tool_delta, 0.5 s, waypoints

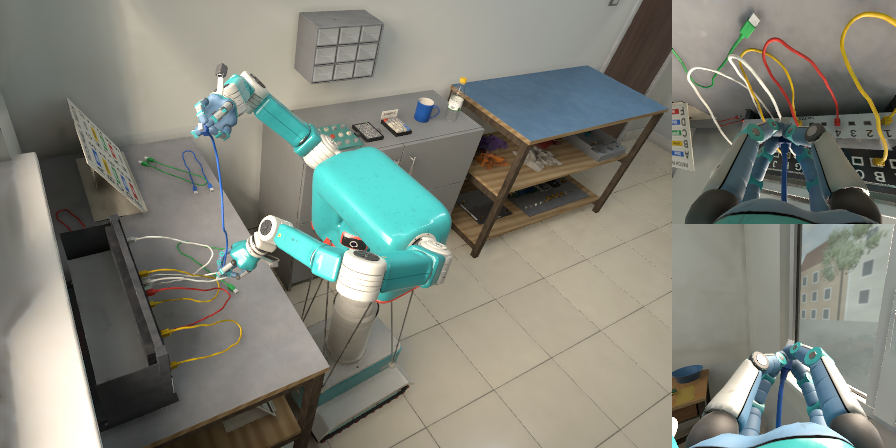R -176 505 827, -3 -28 -96, -72 68 -18, 4, tips 0 1 121, 7 0 123, 0 18 122, -10 0 121. L -161 1002 900, -61 79 0, 65 50 -56, 5, tips 0 4 121, 6 0 123, 0 -14 122, -16 0 122. Base. Camera 1164, 10 66 75, 99 -14 0

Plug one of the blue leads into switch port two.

R510523439471527491496t500516488i472500478m508466475r515510490 L448497442499479544495t500484488i472500478m500526482r527500483 B500500500
